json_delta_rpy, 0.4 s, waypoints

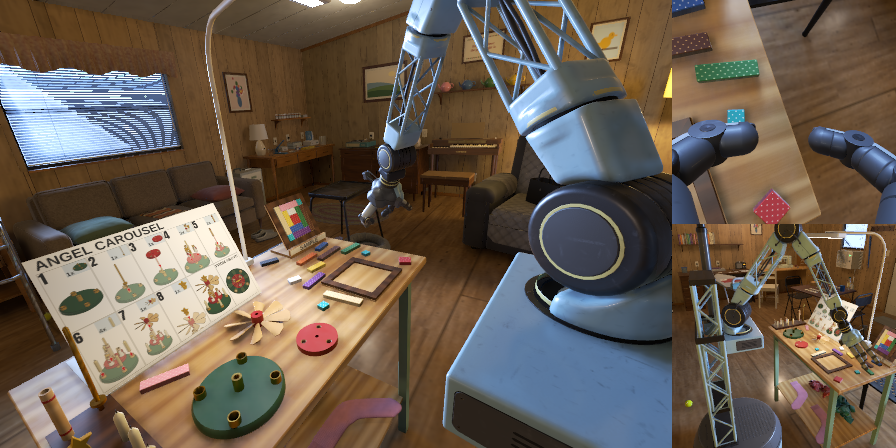R 643 -370 131, 44 -30 -85, -27 -94 19, 40, tips 0 -33 158, 30 125 157, 0 30 160, -30 125 157. Base. Camera 91 484 493, 62 -71 -35, -77 -64 -7

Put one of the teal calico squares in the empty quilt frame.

{"arm": {"position": {"x": 33.4, "y": 34.7, "z": -69.1}, "rotation": {"roll": 15.3, "pitch": 24.8, "yaw": 7.2}, "thumb": {"thumb_x": 0.0, "thumb_y": 0.5, "thumb_z": -0.2}, "index": {"index_x": 0.0, "index_y": 0.3, "index_z": 0.5}, "middle": {"middle_x": 0.0, "middle_y": 0.3, "middle_z": -0.1}, "ring": {"ring_x": 0.0, "ring_y": 0.3, "ring_z": 0.5}}}
